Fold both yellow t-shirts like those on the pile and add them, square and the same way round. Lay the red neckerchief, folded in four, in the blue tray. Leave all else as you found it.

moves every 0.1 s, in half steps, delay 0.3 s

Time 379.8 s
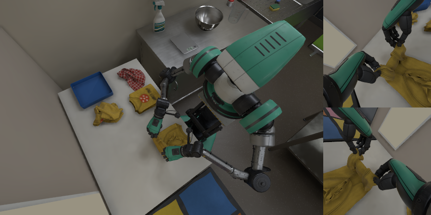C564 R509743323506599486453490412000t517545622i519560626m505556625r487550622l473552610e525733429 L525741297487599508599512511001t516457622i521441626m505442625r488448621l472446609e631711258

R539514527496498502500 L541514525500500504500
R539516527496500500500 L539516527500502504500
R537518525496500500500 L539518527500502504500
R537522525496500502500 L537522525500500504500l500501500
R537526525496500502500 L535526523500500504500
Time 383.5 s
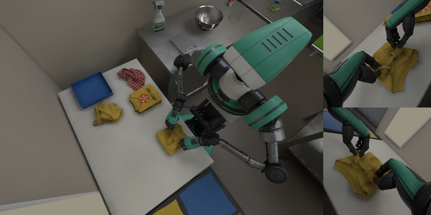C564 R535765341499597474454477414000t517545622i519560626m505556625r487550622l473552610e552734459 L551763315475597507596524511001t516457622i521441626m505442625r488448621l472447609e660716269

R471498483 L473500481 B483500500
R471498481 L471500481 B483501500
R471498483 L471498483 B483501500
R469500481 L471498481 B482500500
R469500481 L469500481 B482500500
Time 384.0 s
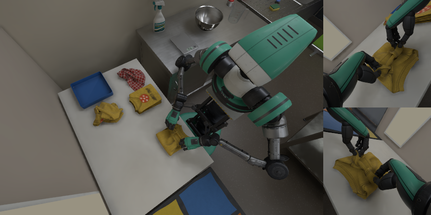C564 R535765341499597474454477414000t517545622i519560626m505556625r487550622l473552610e556735459 L551764315475596507596524511001t516457622i521441626m505442625r488448621l472447609e663717274

R471498483 L471500483 B483500500
R469498483 L471500481 B483500500
R469500481 L471500481e478498495 B483500500
R471500483 L471500481e478496495 B483500500
R473498485 L473500483 B483500500
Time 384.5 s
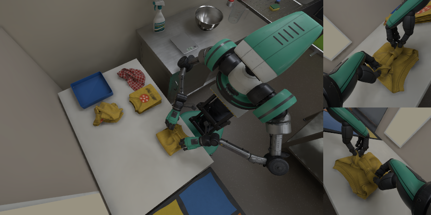C564 R535765341499597474454477414000t517545622i519560626m505556625r487550622l473552610e559736458 L551763315475596507596525511001t516457622i521441626m505442625r488448621l472447609e664718277

R473496485 L475498485 B484500500
R475500485 L475500483 B485500500
R473500485 L475500483 B486500500
R475500485 L475500485 B486500500
R478498487 L480500487 B487500500
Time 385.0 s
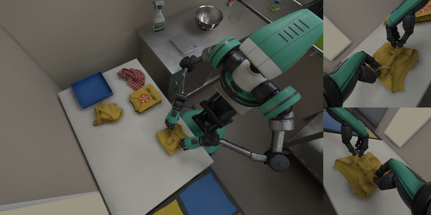C564 R535765341500597474454477414000t517545622i519560626m505556625r487550622l473552610e564736457 L551763315475596507596524511001t516457622i521441626m505442625r488448621l472447609e666718283

R480498489 L482500487 B488500500
R482498489 L482498489 B489500500
R484500489500502500500 L484500489 B490500500
R484500491 L486500490 B491500500
R486498492 L488498492 B492500500
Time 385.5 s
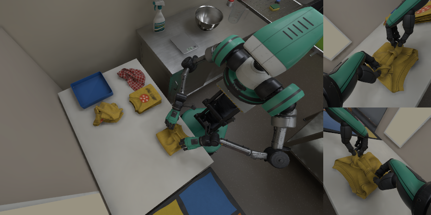C564 R535765341500597474454477414000t517545622i519560626m505556625r487550622l473552610e566735457 L551763315475596507596525511001t516457622i521441626m505442625r488448621l472447609e668718286

R490500494 L490498492 B493500500
R492500496 L492500494 B495500500
R494498496 L492500496 B496500500
R494498496
R496500498 L498500498 B499500500
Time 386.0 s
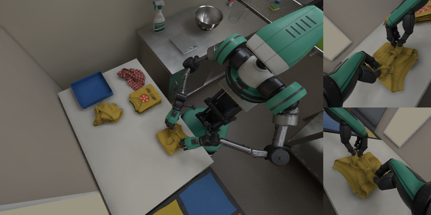C564 R535765341500597474454477414000t517545622i519560626m505556625r487550622l473552610e569735456 L551763315475596507596524511001t516457622i521441626m505442625r488448621l472447609e669718288

hold
hold
hold
Rt501519490i501481493m500493496r500502500l500502500 Lt502480490i499517493m500508496r500499500l500498500
Rt500504497i502492496m499501498r500508500l500505500 Lt500495497i500506497m499500498r500492501l500493501
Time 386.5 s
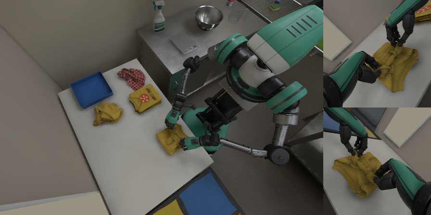C564 R535765341500597474454477414000t517545622i519560626m505556625r487550622l473552610e569735456 L551763315475596507596525511001t516457622i521441626m505442625r488448621l472447609e669718289

Rt498486502i502505499m499511500r500517500l499515500 Lt499513502i500494499m499491500r500484501l500488501
Rt498479503i501510499m500512500l499514500 Lt499519503i501490500m500489500r500488500l500488500
Rt498478503i501512500m500512500r500508499l500512500 Lt499520503i500489501m500490501r500492499l501493499
Rt499489501i500506500m500505500r500506500l501507500 Lt499510501i500494500m500496500r500495500l501493499
Rt500497500r500504500 Lt500502500m500499500r500496500l500494500
Rt500501500 Ll500496500
hold
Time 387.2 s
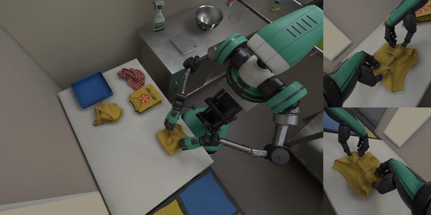C564 R535765341500597474454477414031t515524624i521570625m504570625r487567621l472569610e569735456 L551763315475596507596525511031t515476624i521430625m504430625r487433621l473433609e669718289

hold
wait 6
R500490498502500498500 L498488500502498498500
R500478496504502494500 L498476498504498494500
R498470494506504490500 L496466498506496490500
R496472490506506488500 L492466496510494488500i500501500
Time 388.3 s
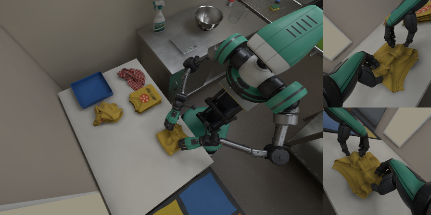C564 R535765341500597475454477414032t515524624i521570625m504570625r487570622l473572610e569735455 L551763315475596507596524511032t515476624i521430625m504430625r487429622l473428609e668717289

R487478482505510484500 L478474495514490490500
R477486475503514482500 L466486489516488489500
R467490467503516482500 L455492483516486489500
R461494463501516482500 L449494482516486491500
R461496463501516482500 L451496484516488491500
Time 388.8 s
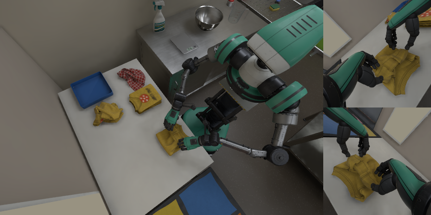C564 R533758338509597479447487416032t515524624i521570625m504570625r487570622l473572610e565733447 L548756314482597515597515519031t515476624i521430625m504430625r487429622l473428609e662715289

R467500469501514484500 L458500485516490491500
R475508475502512488500 L468510489512490494500
R483520483500508492500 L476520493508492498500
R490524488500504494500 L484522495504496498500
R492518494 L492518496502496498500
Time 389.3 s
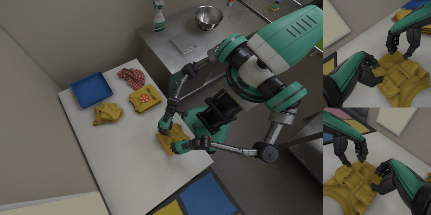C564 R525758329523595479435499424032t515524624i521570625m504570625r487570622l473572610e563730434 L536756310489595528595502530031t515476624i521430625m504430625r487429622l473428609e649715293

R496508498500502500500 L496510498
hold
R502500500
R500500500
Rt500502500i500499500m500498500r500497500l500498500 Lt500497500i500501500m500502500r500503500l500503500
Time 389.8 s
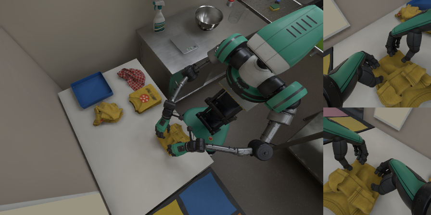C564 R523763327526594479433502426032t515524624i521570625m504570625r487570622l473572610e563730431 L533760309489595531594500534031t515476624i521430625m504430625r487429622l473428609e647716295

R502502500t500508500i500493500m500492500r500492500l500492500 L502502500t500492500i500506500m500508500r500508500l500508500
R504506502t500512500i500490500m500488500r500488500l500488500 L504506502t500488500i500510500m500512500r500512500l500512500
R506510504t500511500i500489500m500489500r500495500l500494499 L504510502t500490500i500510500m500511500r500508500l500508500
R506514506t500503500i500496500m500495500r500495500l500495499 L504512502502502502500t500496500i500504500m500505500r500505500l500505500
R506518504t500503500i500496500m500498500r500497500 L504514502t500497500i500504500m500502500r500503500
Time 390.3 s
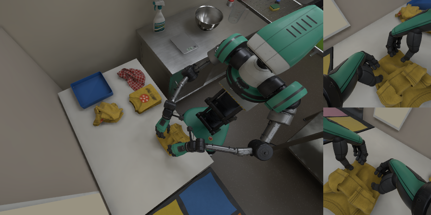C564 R524763327526594479432502426017t515531624i521564625m504562625r487562622l473564610e564730432 L533761309489595530594500534017t515469624i521436625m504437625r487437622l472436609e647716295

R504518502t500505498i500497499m500498499 L504516500t501490497i500504499m500503499r500506500l500505500
R500516500t500501500i500499500m500499500 L502516500t502479491i499510496m500506497l500505500
R500516500t500504499i500498500m500499500r500496500l500496500 L500516500t502478490i499511496m500507497r500504500l500505500
R500516500t501511496i500495498m500497499r500495500l500495500 L500514502t501488495i500507498m500504499
R500514502t500499500i500501500m500499500r500499500l500499500 L500512502t502492497i500507498
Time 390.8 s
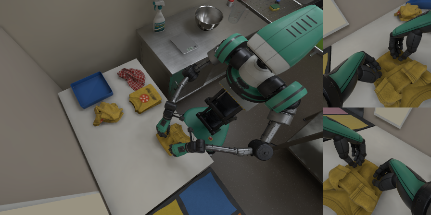C564 R525767328525594479432502426003t515539623i521557625m504556625r487557622l473559609e565731433 L534764310489594531594500533000t516458623i521444624m504445625r487445622l472443609e648717295

R500510502t500495502i500502501m500501501r500503500l500503500 L500510500t501494498i500506498r500501500
R502508500i500501501m500502501 L500506500t501497499i500505498m500501500r500502500l500501500
Lt501500500i500503499m500499500
L500500500t500502501i500502500m500499501
Lt500503501i500501500
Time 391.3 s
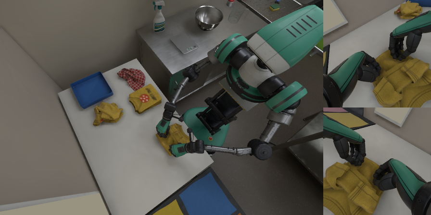C564 R525771328526594479432502426004t515538624i521557625m504556625r487556622l472558609e566732433 L534768310489594531594500533000t515454621i521445625m504448624r487449622l472447609e648719296

Lt500503501i499500500m500499501
Lt500503501
Li500499500
Lt500502501
Lt500502501
R500500500 L500502500t500502501
R500502500
R500504500 L500504502l500501500
R502504500r501501500
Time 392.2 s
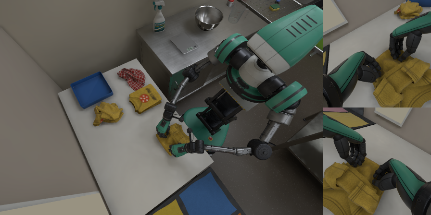C564 R525771328525594479432502426004t515537624i521556625m504556625r487557622l472559609e566732433 L534768310489594531594500533000t515460624i521444625m504447625r487450622l472447609e648719296

R502504498 L500504502
L500504502
Rr500501500
hold
R500502500r499501500
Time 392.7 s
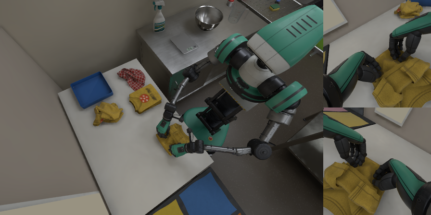C564 R525772327525594479432502426004t515537625i521556625m504556625r488557621l472559609e566733432 L534769310489594531594501533000t515460624i521444625m504447625r487450622l472448609e648719297

L500502502
Rm500501500 Lt500501500
hold
L500502500
Rr500501501
hold
R500502500
hold
L500502502
Rr499502501 L500504502
R502502500
L500502500
R500504500
hold
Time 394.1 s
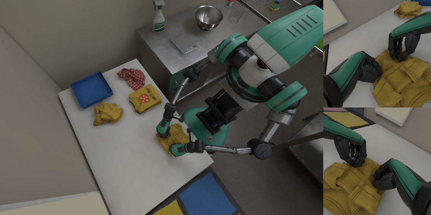C564 R525772327525594479432501426004t515537625i521556625m504556625r487557621l472559609e566733432 L534769310489594531594501533000t515460624i521444625m504447625r487450622l472448609e648719297

R500502500500500498500r500501501 L500504500
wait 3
Rt500494500i500506500m501507500r500508501l500506500 Lt500506502i500495502m500494502r499495502l499496501
R502504500t500489500i500511500m501514500r501512500l499511500 Lt499524503i500478504m500480504r498475505l496480503
R502504502t500484500i500516500m501518499r501520500l499514500 L502502502t500543501i500460501m500460503r499453502l497459498
R502502504t500482500i500517500m500522499r501524499l500513500 L504504502t501542499i500460498m500458501r500451499l500460494
R504502504t500481500i500517500m500525498r501528498l500517500 L506508502t501538494i500468494m501467498r502460495
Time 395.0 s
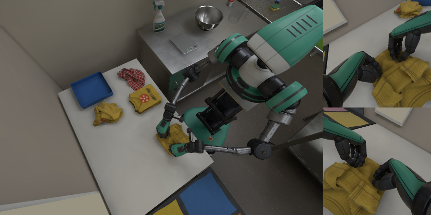C564 R525772328526594479432502426011t515534624i521560625m504560625r487560622l472563609e566733432 L534769310489594531594501533005t515463625i521441626m504445625r487448622l471445610e648719297

R504504504t500480499i500517500m499517500r501529496l501515500 L506508500t501529492i500486496m501474494r502472493l503488495
R504502504t500480499i500517500m499517500r501527495l501514498 L508506502t501525491i500497499m500478493r501481493l503493496
R504502504t500478498i500516500m499518500r500526495l501512496 L508502502t501524491m499477493l502495497
R504502506t500476496i500513500m499522499r499524495l500512495 L508500502t501513494m499490497r499504502
R506502506t500479494m500518498r498517495l499510495 L506498502t500494503m500506503r499510504
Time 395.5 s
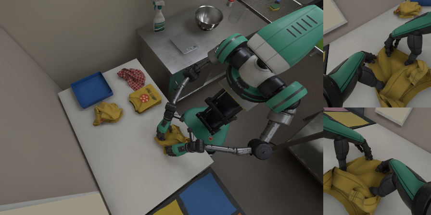C564 R526773329526594479432502426067t515507624i521587625m505592624r490598619l472588609e567733434 L535769311488594531594501533096t515507624i521392623m505399626r489388620l471400605e649720296

R504502504t500491497i500505499r498497503l499506497 L506500502t499487505m500511504r499510504
R504502504t500503501m500504499r499484508 L506502504t499488505m500510503
R504500504t500508503m499500501r499483508 L506504504
R506502504m499497502r499487505 L506504504t500497501m500503501
R506502506m500495502r499491503 L506504504
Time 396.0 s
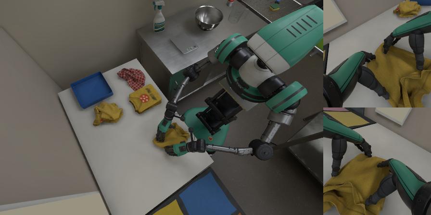C564 R527773330526594478432502426096t515480620i521605625m504617623r488621615l472603603e567734436 L537770311489594531594501533096t515516621i521393624m504390624r488392621l472397603e651720296

R506504506m500494501r500492502 L508504504
R506504506m500494501r500493502 L508502502
R506504504m500495501 L506502502m500502500
R506506506m500496501r499495502 L506504504m500503501
R508506506m500496501 L506504504r500501501
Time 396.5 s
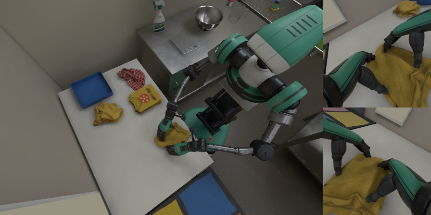C564 R529773331525594478432501426096t515488623i521605624m504611625r488607621l472604602e568735437 L539770312488594531594501533096t515512623i521394624m504392625r488393621l472397603e653721295

R508504506 L506502502
R506504506m500497500r499496501 L506502502
R506506506 L508504504m499502500r500502500
R506506506m500498500r499497501 L508504504m499502500
R506504506r499498501 L508504502
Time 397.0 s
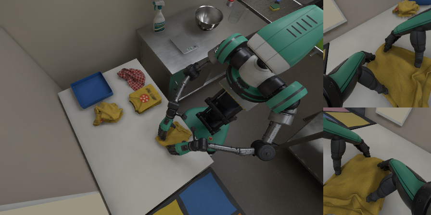C564 R530772332525594478432500426096t515488623i521605624m504607626r488605622l472604602e568735439 L540770313488594531594501533096t515512623i521394624m504393626r488393622l472397603e654721295

R506504506 L506504502r499501500
R506504506m500499500r499498500 L506504502
R506504506 L508504504
R506504506 L508504504
R506504506 L508504502
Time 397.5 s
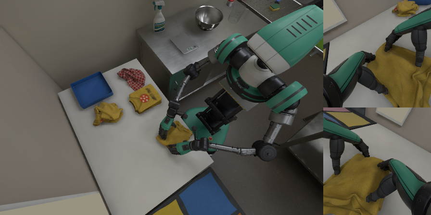C564 R531772334525594478432501426096t516488623i521605624m504606625r488606622l472604602e569736441 L542771314488594531594501533096t515512623i521394624m504394625r488394621l472397603e656721295

R506506506 L508504502
R506506506 L506504502
R506504506r498498501 L506504502
R506504506 L508504502r499500501
R506504506m500500501 L508504504
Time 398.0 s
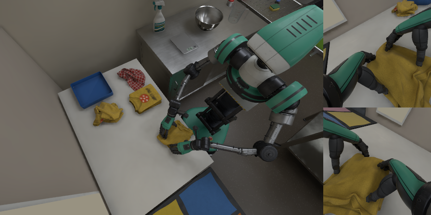C564 R532773335525594478432501426096t516488623i521605624m504606625r488606621l472604602e569737442 L544771314488594531594502533096t515512623i521394624m504394625r487394621l472397603e657721294

R506504506r499498501 L508504504
hold
hold
R502506502m501498500 L502504500r500502500
hold
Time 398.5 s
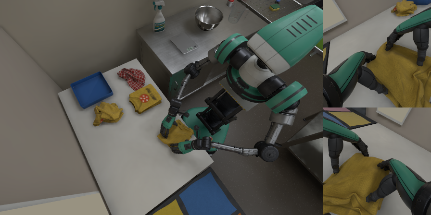C564 R534772336525594478432501426096t516488623i521605624m504607626r487607622l472604602e570737444 L545771315488594531594502533096t515512623i521394624m504394625r487392622l472397603e659721294

hold
Rm500498500 Lm500502501
hold
hold
Rr499497500
Rm500499500
hold
hold
hold
hold
Rr499497501
hold
Rr499498502 Lm499502500r500501501
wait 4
Rr499498500
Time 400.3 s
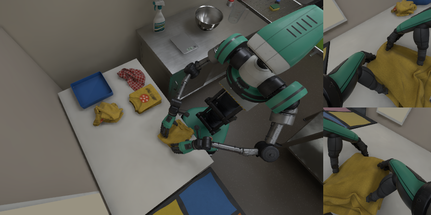C564 R534772337525594478432501427096t516488623i521605624m504606625r487607622l472604602e570737444 L546771315488594531594501533096t515512623i521394624m504394625r488393622l472397603e659721294

hold
Lr499502500
hold
Lr499501500
Rm500500501
hold
Lm500502501
hold
hold
Rm500499500
Lm500501500
hold
hold
Rm499499500
Rm499499499
Lr500500501
hold
hold
Lr500501500
Rm500500501
hold
Rm501500501r500498500
L500504500
hold
Rr499498501
Lr500501500
Rm500499500
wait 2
Lr499502500
hold
Rm499500500
hold
Rr498498501
hold
Lr500500501
Lm499501501
Rm500499500
hold
Rr499498501
hold
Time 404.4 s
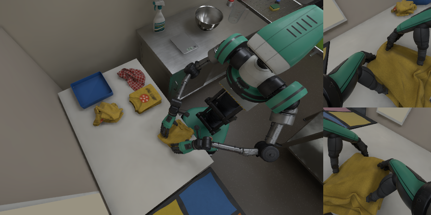C564 R534773337525594478432501427096t516488623i521605624m504606625r488607621l472604602e570737444 L546771315488594531594501533096t515512623i521394624m504394626r488393622l472397603e659722294

hold
Rm501499500
hold
Rr500498500 Lr500501500
hold
hold
Lm500502500
Rr499498501
hold
hold
Rm499500500 Lm499501500r499500500
hold
hold
hold
Rr499498501
Rm500500501
Lm500501501
hold
Rm500499500 Lr501500500
hold
Rr499498500
hold
Lr499501500
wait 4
Rr498498501 Lm499502500
hold
Lr500500501
hold
hold
hold
Rr499498501 Lm500501501
Rm500500499
Lr500501500
hold
Rr499498500
hold
Rm501500501 Lr499501500
hold
hold
Rr500499501
Lr500502500
Rm500499500
hold
Lm499501500
Rr499498500 Lr500500501
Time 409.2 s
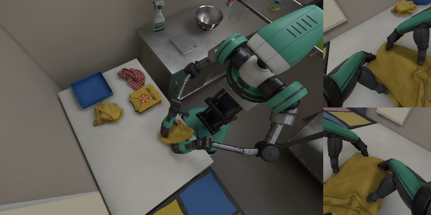C564 R534772337525594478432501427096t516488623i521605624m504606626r487607621l472604602e570737444 L546771315488594531594501533096t515512623i521394624m504394625r487393622l472397603e659722294

hold
hold
Rm499499501
Rr498498501
Lm500501500r500501500
hold
hold
Rr499499501
Rm500500499
hold
hold
Lm499501501
hold
Lr499500500
Rm500499501
hold
Rr500498500
hold
Rm501499500
hold
Lr500501500
Lm500502500
hold
Rm500499500
Rr499499500 Lm500501501
Rm499500500
hold
Rr498499501 Lr501500500
hold
hold
hold
Lr499500501
hold
hold
Rr499498501
Lr500501500
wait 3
Rm501499501r500499500 Lm499501500
hold
Lr499501499
Rm500499500
hold
hold
Lr500500501
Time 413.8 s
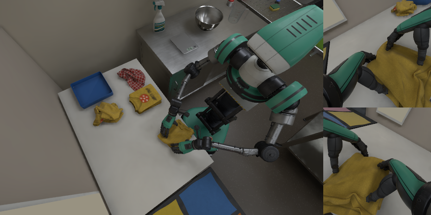C564 R534772337525594478432501427096t516488623i521605624m504606626r488607622l472604602e570737444 L546771315488594531594501533096t515512623i521394624m504394625r487393621l472397603e659722294

Rr499499501
hold
Rm499499500
Rr498499500 Lr501501500
hold
hold
Rm500499500
Lr500501501
hold
hold
hold
Rr499499500
hold
Lm500500501
Lr500501500
hold
hold
Rm501500500r500498501
Lm499501500
Lr499500500
hold
Rm500499500
hold
hold
Rr499499501 Lr500501500
Rm499499500
Lm500501500
hold
hold
Rm500500501
Rr499499500
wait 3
Rr498498500
Rm500499500 Lm500502501r501500500
hold
hold
Rr499499501
hold
Lm499501501r499501501
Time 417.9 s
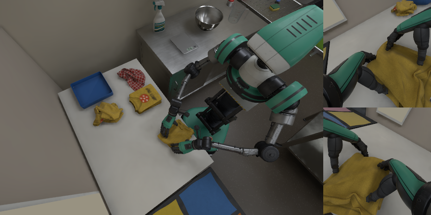C564 R534772337525594478432501427096t516488623i521605624m504606625r487607622l472604602e570737444 L546771315488594531594501533096t515512623i521394624m504394625r488393621l472397603e659722294

hold
hold
Rm500500499
hold
hold
Lm500501500
Rm500499501
hold
Rr500498501
Lm499501500r500500499
hold
hold
Rr499499500
hold
Lr500501501
hold
hold
Lm500502500
hold
hold
hold
hold
Lm499501501
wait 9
Lm500501501
Rr498498501
hold
hold
hold
Rr499499500
hold
Lm499501500
hold
hold
hold
hold
R502506502502502498500 L500504502m500501500
R506506506502504498500 L500504504500504498500
R508506512502506498500m501500501 L502504508500506498500
R510506514502508498500r499498501 L502504510502508498500
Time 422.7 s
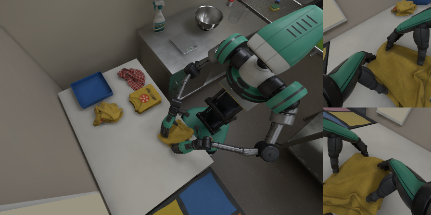C564 R534772337525594478432501427096t516488623i521605624m504606625r487607621l472604602e570737444 L546771315488594531594501533096t515512623i521394624m504394625r488393622l472397603e659722294

R510506514502508498500 L502504512502508498500
R510506514502508498500m500498500r499497501 L502502512500508498500r500501500
R510506514502508498500 L502502512500508498500
R510506514502508498500m500497500r499496501 L502504512502508498500
R510506514502508496500 L502502512502508498500
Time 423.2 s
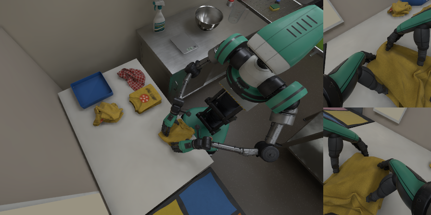C564 R536773339523594476428500431096t516488623i521605624m505608626r488608621l472604602e572738447 L546771317490594531596501528096t515512623i521394624m504394625r488393622l472397603e659721294

R510506514502508496500 L504502510502510498500
R512508514502508498500 L504502510502510498500
R513508516502508498500m499498500 L502502510500508498500
R511506516502508496500r499497502 L502504512500508500500
R510506514502508496500 L502502512502508500500r499500500
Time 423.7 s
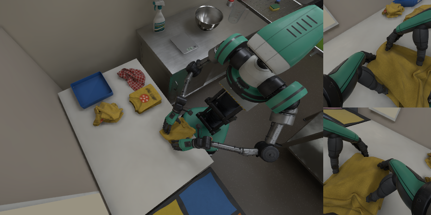C564 R538773342522594475423501436096t516487622i521605624m505606625r488607621l472604602e574740450 L547771320492594532598501520096t515512623i521394624m504394625r488393621l472397603e659721294

R510508512502508498500r498496501 L502502510502508498500r500499500
R508508512502506498500r498496501 L500502508500506498500m500501501
R506508510502504496500r498496501 L500502506500504498500
R504508506 Lr500501500
R504508504502502496500
